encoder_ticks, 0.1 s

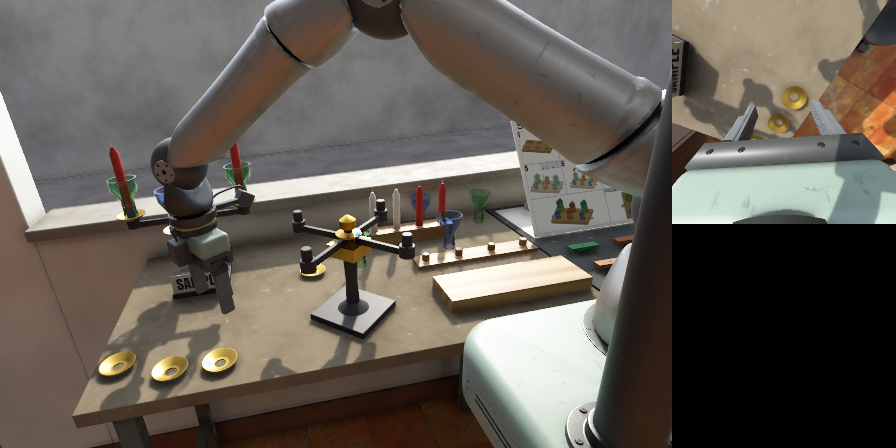R joints -60 49 1 79 -3 53 121, 348 531 118, 2 -3 -100, -85 -53 0, 78. Torso joints 470. Base. Camera -282 416 488, 91 -14 -40, -18 -98 -7
1368,2601,2062,2952,2009,2648,3422,78,470,0,0,2048

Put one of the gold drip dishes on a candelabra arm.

1352,2681,2091,2855,1989,2662,3348,78,469,0,0,2048
